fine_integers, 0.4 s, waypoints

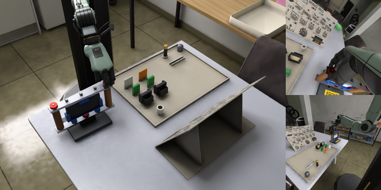R 560 152 954, 0 0 -100, 92 38 1, 18, tips 20 35 148, 32 72 150, 8 72 149, -14 52 67. Base. Camera 1455 264 1778, -70 3 -71, 4 100 1
56007,15190,95392,17474,26082,72,1774,1988,3527,14784,3191,7205,14990,767,7218,14892,-1363,5161,6727,0,0,0

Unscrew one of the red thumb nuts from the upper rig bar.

56037,15150,95431,15990,27016,76,192,1784,5606,14102,2847,5733,14441,802,6401,14556,-1359,5109,6739,8,0,-13
